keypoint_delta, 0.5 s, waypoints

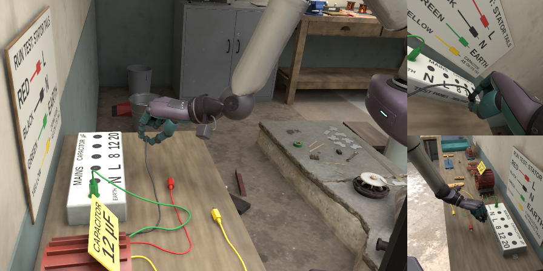R -104 400 796, -45 85 26, -86 -50 14, 5, tips 14 32 124, 16 59 126, 7 45 63, -10 43 56, -22 42 51. Camera 509, 3 44 90, 100 -7 0

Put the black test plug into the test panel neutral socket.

R459486484470488398484498415t499509498i501491497m500500500r500500500l500500500
